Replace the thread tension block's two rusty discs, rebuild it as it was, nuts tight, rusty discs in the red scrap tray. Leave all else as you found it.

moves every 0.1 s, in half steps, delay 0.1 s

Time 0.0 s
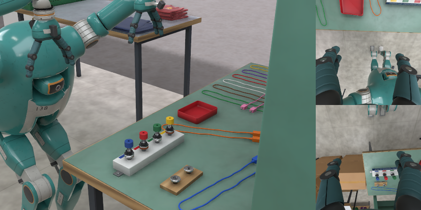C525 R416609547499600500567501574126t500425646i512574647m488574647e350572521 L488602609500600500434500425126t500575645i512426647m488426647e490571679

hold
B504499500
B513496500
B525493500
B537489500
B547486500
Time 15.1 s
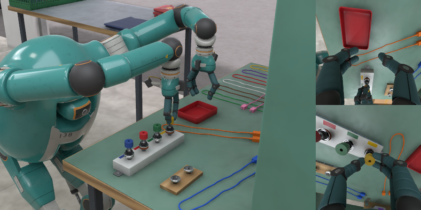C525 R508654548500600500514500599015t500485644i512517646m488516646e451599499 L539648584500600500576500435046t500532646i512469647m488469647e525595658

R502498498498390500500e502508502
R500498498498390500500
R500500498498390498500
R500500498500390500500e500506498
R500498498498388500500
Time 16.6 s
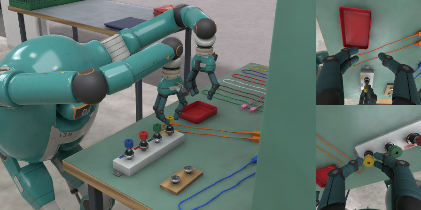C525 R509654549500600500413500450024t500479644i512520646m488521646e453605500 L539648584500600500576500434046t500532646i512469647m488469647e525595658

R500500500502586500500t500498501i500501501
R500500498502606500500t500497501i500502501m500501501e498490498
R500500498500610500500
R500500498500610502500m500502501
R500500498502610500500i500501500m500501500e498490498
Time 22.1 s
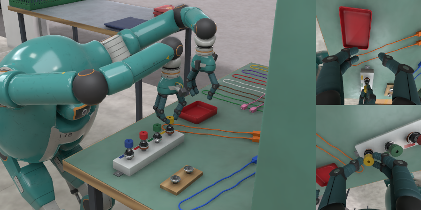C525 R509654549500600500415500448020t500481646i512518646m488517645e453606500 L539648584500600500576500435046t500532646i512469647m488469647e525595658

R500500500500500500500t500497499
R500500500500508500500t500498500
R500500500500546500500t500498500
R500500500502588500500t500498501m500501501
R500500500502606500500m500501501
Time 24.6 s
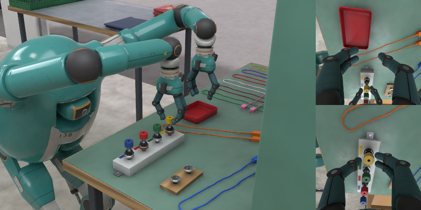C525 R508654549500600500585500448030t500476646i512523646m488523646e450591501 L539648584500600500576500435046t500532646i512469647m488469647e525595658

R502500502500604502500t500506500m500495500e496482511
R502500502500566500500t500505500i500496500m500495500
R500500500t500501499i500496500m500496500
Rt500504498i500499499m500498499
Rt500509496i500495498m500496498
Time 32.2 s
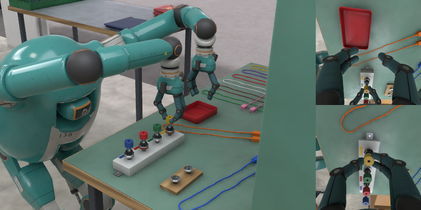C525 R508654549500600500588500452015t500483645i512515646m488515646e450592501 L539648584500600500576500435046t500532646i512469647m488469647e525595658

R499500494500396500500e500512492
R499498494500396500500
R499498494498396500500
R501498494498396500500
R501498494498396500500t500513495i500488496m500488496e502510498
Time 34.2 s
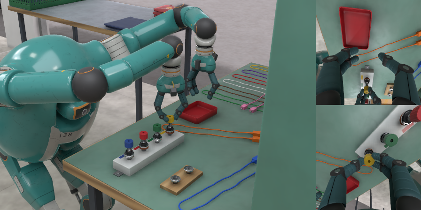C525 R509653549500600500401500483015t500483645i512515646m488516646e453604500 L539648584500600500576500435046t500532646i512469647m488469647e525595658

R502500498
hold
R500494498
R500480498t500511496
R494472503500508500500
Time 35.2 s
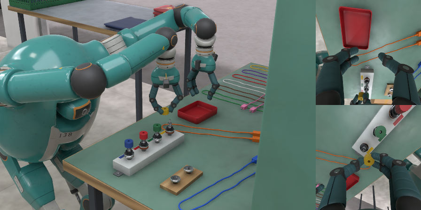C525 R505647552500600500400500495015t500483645i512515646m488515646e452601500 L539648584500600500576500435046t500532646i512469647m488469647e525595658

R451514542500558502500
R456534539500558500500
R470558526500554500500
R484580513502544502500e505530495
R494582503502532502500
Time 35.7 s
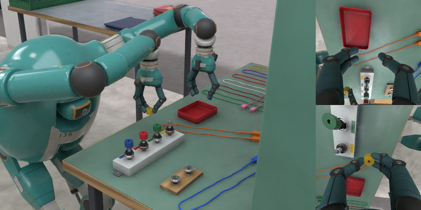C525 R492652563501600499411501545015t500483645i512515646m488515646e452601500 L539648584500600500576500435046t500532646i512469647m488469647e525595658

R500568500500524500500
R500552500500514500500
R500540500500506500500
R500528500t500506498i500495498m500495499
R500514500t500499500i500499500m500499500
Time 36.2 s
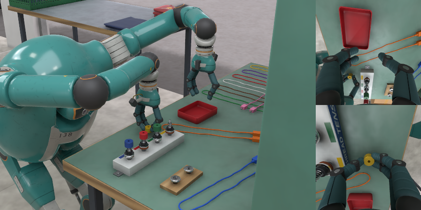C525 R491671564500600500424500565015t500483645i512515646m488515646e453610499 L539648584500600500576500435046t500532646i512469647m488469647e525595658

R500506500t500498500i500502500m500501500
Rt500497500i500503500m500503500
Rt500497500i500504500m500504500
Rt500493500i500509500m500510500
Ri500508501
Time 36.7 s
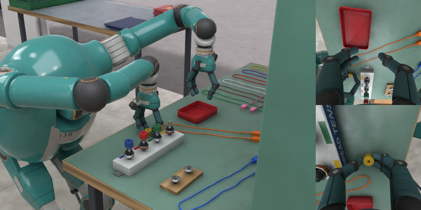C525 R490673564500600500424500565020t500480645i512517646m488517646e454611499 L539648584500600500576500435046t500532646i512469647m488469647e525595658

hold
hold
Rt500498500i500503500m500502500
Rt500498500
R500490500
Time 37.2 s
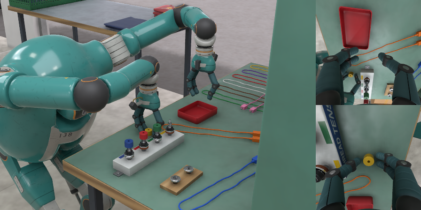C525 R491673564500600500424500565035t500473645i512525647m488526646e454611499 L539648584500600500576500435046t500532646i512469647m488469647e525595658

R500476500
R500456500
R500436500
R504420497e493452505
R507410493e491446508
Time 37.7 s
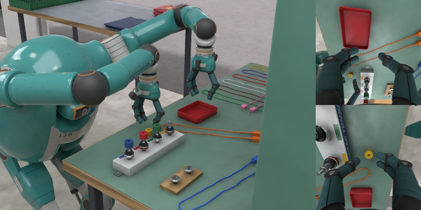C525 R491662564500600500424500565038t500472645i512527646m488527646e453606499 L539648584500600500576500435046t500532646i512469647m488469647e525595658

R525422479
R549452458
R566480441
R573500435
R560522450
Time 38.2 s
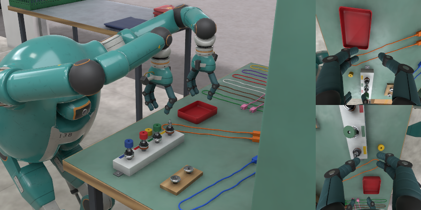C525 R502648554500600500424500566038t500472645i512527646m488527646e451599500 L539648584500600500576500435046t500532646i512469647m488469647e525595658

R532548474e503526495
R510558490e503522493
R504552497
R500540500
R500534500
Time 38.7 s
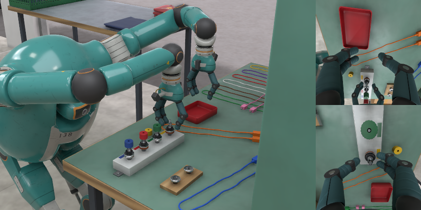C525 R509660548500600500424500565038t500472645i512527646m488527646e453605499 L539648584500600500576500435046t500532646i512469647m488469647e525595658

R500522500
hold
hold
hold
R498502502t500501500i500499500m500499500
R499502504t500505499i500496499m500496499
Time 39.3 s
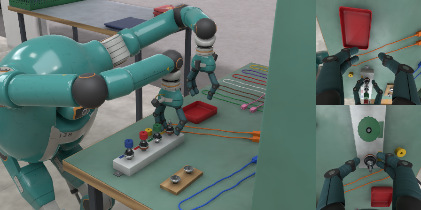C525 R509664548500600500424500565038t500472645i512527646m488527646e453608498 L539648584500600500576500435046t500532646i512469647m488469647e525595658

R499502504t500507500i500493500m500493500
R500500502t500501500i500499500m500499500
Rt500504499i500496499m500496499
Rt500504500i500496500m500496500
Rt500503501
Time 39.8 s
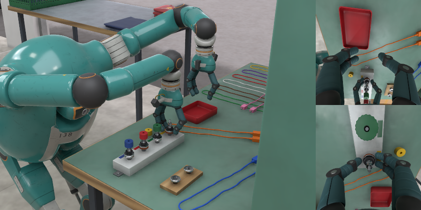C525 R508664549500600500424500565030t500476645i512523646m488523646e453608499 L539648584500600500576500435046t500532646i512469647m488469647e525595658

Rt500502501i500497501m500497501
Rt500499500i500501500m500501500
Rt500505498i500498499m500498499
Rt500509497i500495498m500494498
Rt500511496i500492497m500492497
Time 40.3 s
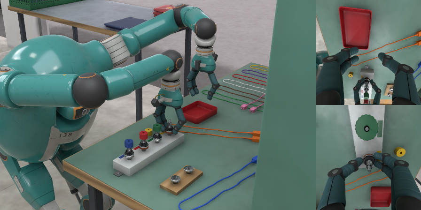C525 R508664549500600500424500565023t500479645i512520646m488520646e453608499 L539648584500600500576500435046t500532646i512469647m488469647e525595658

Ri500492498m500492498
Rt500510497i500492498m500491498
hold
hold
R500496500
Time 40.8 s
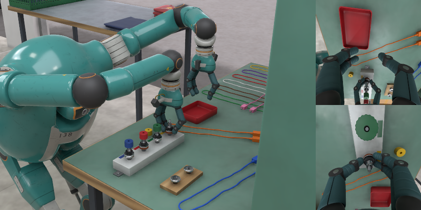C525 R508664549500600500424500565021t500481645i512519646m488519646e453608499 L539648584500600500576500435046t500532646i512469647m488469647e525595658

R500492500
R500482500
R500478500
R500484500
hold
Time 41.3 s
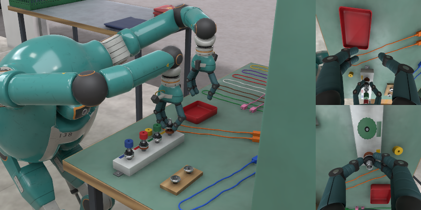C525 R508661549500600500424500565021t500481645i512518646m488519646e453606499 L539648584500600500576500435046t500532646i512469647m488469647e525595658

hold
hold
R500508500
R500514500
R500514500
R500510500t500507498i500495499m500493498
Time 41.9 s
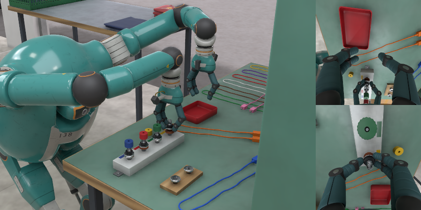C525 R508662549500600500424500565021t500481645i512518646m488519646e453607499 L539648584500600500576500435046t500532646i512469647m488469647e525595658

Rt500503499i500498499m500498499
Rt500499500i500501500m500501500
Rt500498500i500502500m500502500
Rt500497500i500503500m500503500
Rt500496500i500504500m500504500
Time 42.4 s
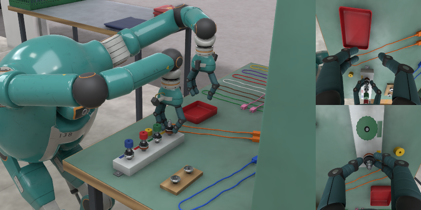C525 R508663549500600500424500565024t500479645i512520646m488521647e453608499 L539648584500600500576500435046t500532646i512469647m488469647e525595658

Rt500494500i500506500m500506500
hold
Rt500496500i500504500
hold
hold
R500504500
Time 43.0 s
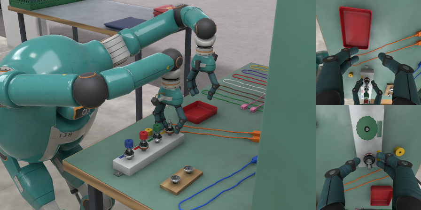C525 R508663549500600500424500565037t500472645i512526646m488527647e453608499 L539648584500600500576500435046t500532646i512469647m488469647e525595658

R500508500
hold
hold
hold
R500502502t500501500m500499500
Rt500505499i500497500m500496499
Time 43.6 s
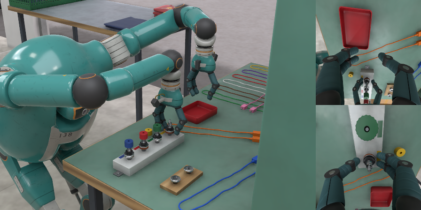C525 R508664549500600500424500565038t500472645i512527646m488527647e453608499 L539648584500600500576500435046t500532646i512469647m488469647e525595658

R500502500t500507500i500493500m500492500
Ri500490500m500495500
Ri500496500m500496500
Rt500504500i500496500m500495500
Rt500502500i500499500m500498500
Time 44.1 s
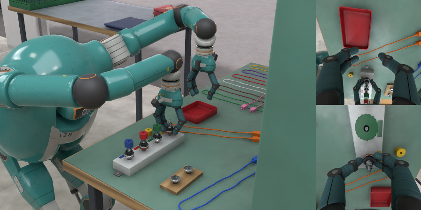C525 R508665549500600500424500565025t500478645i512520646m488521647e453608499 L539648584500600500576500435046t500532646i512469647m488469647e525595658

Rt500505498i500496499m500496499
Rt500507497i500494498m500495498
hold
Rt500508498i500493498m500493498
hold
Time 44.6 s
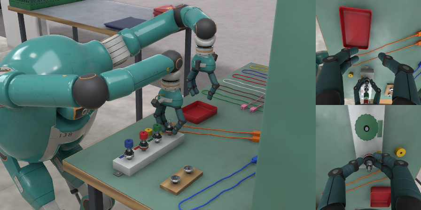C525 R508665549500600500424500565022t500480645i512519646m488519646e453608499 L539648584500600500576500435046t500532646i512469647m488469647e525595658

Rt500508498
hold
R500496500
R500492500
R500484500
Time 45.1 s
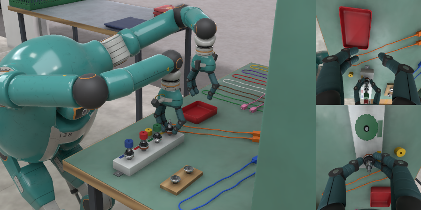C525 R508664549500600500424500565021t500480645i512518646m488519646e453608499 L539648584500600500576500435046t500532646i512469647m488469647e525595658

R500478500
R500484500t500507498i500495499m500494498
hold
hold
hold
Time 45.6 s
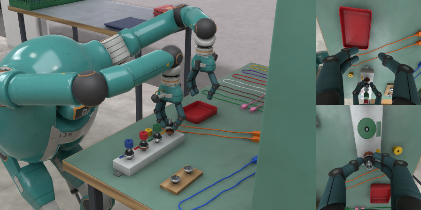C525 R508661549500600500424500565021t500480645i512518646m488519646e453606499 L539648584500600500576500435046t500532646i512469647m488469647e525595658

R500488500
R498476500
R500470500
R500470500e494478501
R500470500
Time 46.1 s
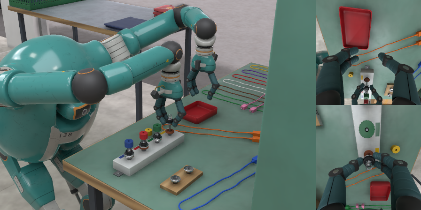C525 R508657549500600499424500565021t500480645i512518646m488519646e453604499 L539648584500600500576500435046t500532646i512469647m488469647e525595658

R498470500 L498500498
R487470496 L489500486
R475470488 L476500472
R453480478 L463500456
R433492470 L450500442
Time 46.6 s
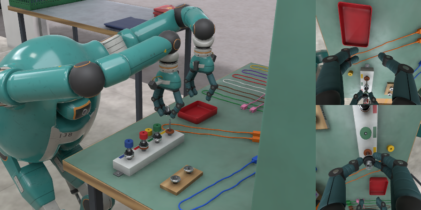C525 R506648548500600500424500565021t500480645i512518646m488519646e451599498 L536648581500600500576500435046t500532646i512469647m488469647e526594656

R424500463e455496431 L444498431
R420500462t500509497i500494498m500493498e449492432 L440498428
R418500463t500510497i500493498 L437500426
R420500464t500510496m500492497 L437500426
R420500464t500511496i500492497 L437504426e502472414
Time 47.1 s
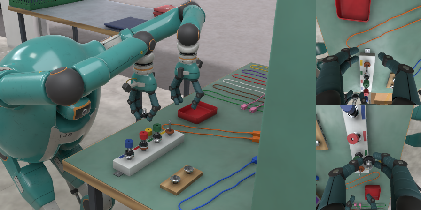C525 R488647540501600500424501565021t500480645i512518646m488519646e439598481 L523648565500600500576500434046t500532646i512469647m488469647e531588638

R420500464m500491497 L442512431
R420500462500500500500 L463534452
R420500464t500507498i500496499m500494499e432494454 L483554477
R427500469i500495498m500493498 L495552495
R436500473t500508497i500494498m500492498 L500542500
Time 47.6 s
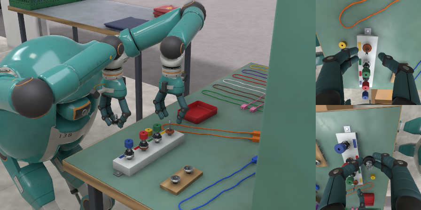C525 R466647530501600500424501566020t500481645i512518646m488519646e422598467 L509653549500600500576500434046t500532646i512469647m488469647e532585619

R449500477t500507497i500495498m500493498 L500534500
R462500481m500494498 L500526500
R480500490 L500514502
Rt500507498i500495499
L500500500
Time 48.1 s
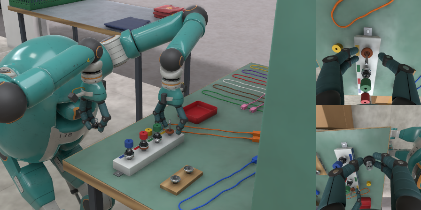C525 R451647523501600500424501565021t500480645i512518646m488519646e411598461 L509663548500600500575500434046t500532646i512469647m488469647e533588618

hold
hold
L500504500t500496500i500504500m500504500
L500510500i500502500m500502500
L500510502i500503500m500503500
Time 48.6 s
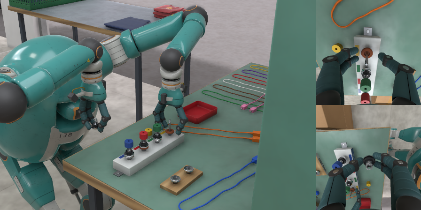C525 R451647523500600500424500565021t500480645i512518646m488519646e411598461 L509663548500600500576500434045t500532646i512470647m488470647e533589618

L500508502t500497500i500502500m500502500
Lt500493498i500506499m500506499
L500502500t500498500i500501500m500501500
Lt500494498i500504499m500504499
Lt500497501i500506501m500506501
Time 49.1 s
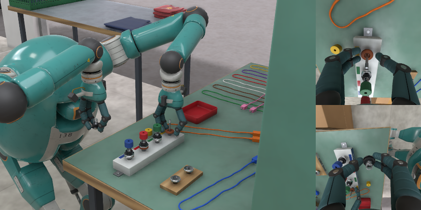C525 R451647523500600500424500565021t500480645i512518646m488519646e411598461 L509665549500600500576500434033t500525645i512475646m488475646e533589618

Li500510500m500510500
Lt500497501i500504501m500504501
Lt500496500i500505500m500505500
Lt500497500i500501500m500501500
Lt500496498i500505498m500505498
Lt500492497i500508497m500508497
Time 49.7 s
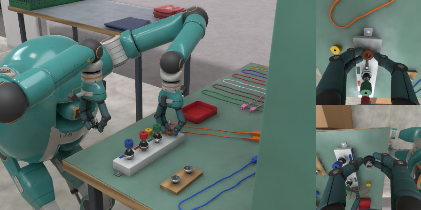C525 R451647523500600500424500565021t500480645i512518646m488519646e411598461 L509665549500600500575500434023t500521646i512480647m488481647e533589618

Lt500489495i500511496m500511496
Lt500489496m500510497
hold
hold
hold
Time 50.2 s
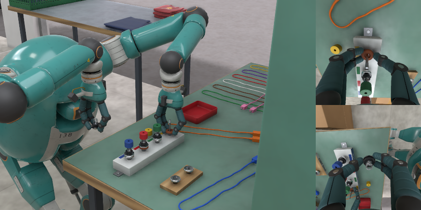C525 R451647523500600500424500565021t500480645i512518646m488519646e411598461 L509665549500600500575500434021t500519645i512481647m488482647e533589618

L502496500
L502490500
L500480500
L500472500
L500466500
L500468500e493482505
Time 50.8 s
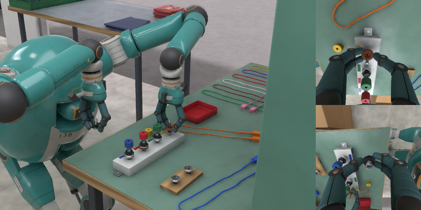C525 R451647523500600500424500565021t500480645i512518646m488519646e411598461 L509661549500600500575500434021t500519645i512481647m488482647e533588619

L500480500
hold
R500500500
hold
L500498500
L500490500
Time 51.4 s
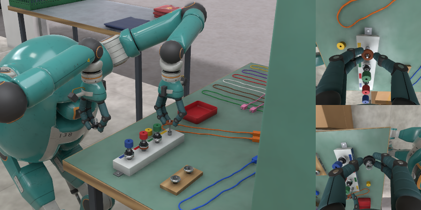C525 R451647523500600500424500565021t500480645i512518646m488519646e411598461 L509657549500600500576500434021t500519645i512481646m488482647e532586619

L500478500
L500470500
L502468502
L507470513500510500500t500492497i500509497m500508497
L513474526500522500500t500493498i500508498m500507498
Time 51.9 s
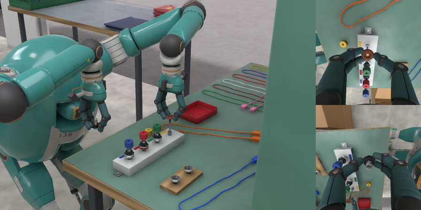C525 R451647523500600500424500565021t500480645i512518646m488519646e411598461 L509652549500600500575500434021t500519645i512481646m488482647e531584620

L522484541500534500500
L528494552500544500500i500507498m500506498
L531502559502552500500
L535508565502556500500
L537514566500558498500
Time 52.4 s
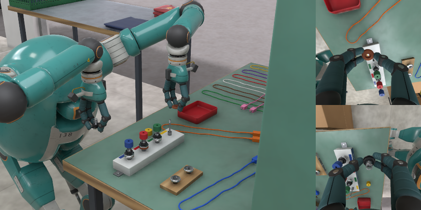C525 R451647523500600500424500565021t500480645i512518646m488519646e411598461 L515647560500600500549500413021t500520645i512482647m488482646e531587634

L537520564500556500500t500491497i500507498m500507498
L538524564502556500500t500490496i500508497m500508497
L538526564502558500500t500488496i500509497m500509497
L537526564500558500500
L537524564500558500500t500489496
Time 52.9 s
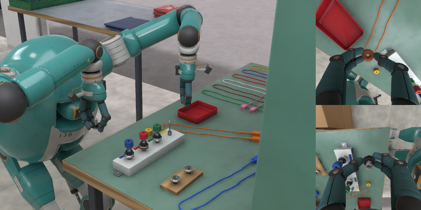C525 R451647523500600500424500565021t500480645i512518646m488519646e411598461 L525653578500600500498500400021t500520645i512482646m488483646e527595653

L536524562500556498500
L536524560500554498500t500490497m500507498
L530522553500548500500t500489496m500508497
L527518546502542500500t500490497
L521514537502534500500e482512526
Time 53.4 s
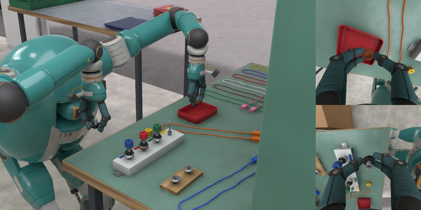C525 R451647523500600500424500565021t500480645i512518646m488519646e411598461 L534659593500600499454500411021t500520645i512482647m488482646e519600669

L515510528500524500500t500491497i500508497m500506498e487514519
L508504513500514500500t500492498i500507498m500505499
hold
hold
L500500500t500492497m500506498
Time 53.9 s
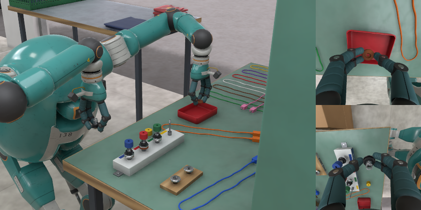C525 R451647523500600500424500565021t500480645i512518646m488519646e411598461 L538661601500600500434500424021t500521645i512482646m488482647e516602673

L500502498
L503514481500506500500
L504528467500510500500
L503544473500508500500
L502550487t500494498i500505498m500505498
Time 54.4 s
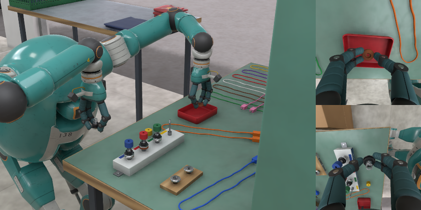C525 R451647523500600500424500565021t500480645i512518646m488519646e411598461 L539664598500600500432500426021t500520645i512482647m488482646e519601669

L502534498t500498499i500502499m500502499
L500516500t500501500i500499500m500499500
Lt500502500i500498500m500498500
Lt500503500i500496500m500496500
L500500500t500504500i500495500m500495500
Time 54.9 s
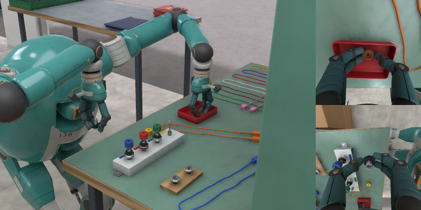C525 R451647523500600500424500565021t500480645i512518646m488519646e411598461 L539672596500600500431500428024t500522645i512481647m488481646e520601667

Lt500505500i500494500m500493500
hold
Lt500502500
L500498500
L500490500
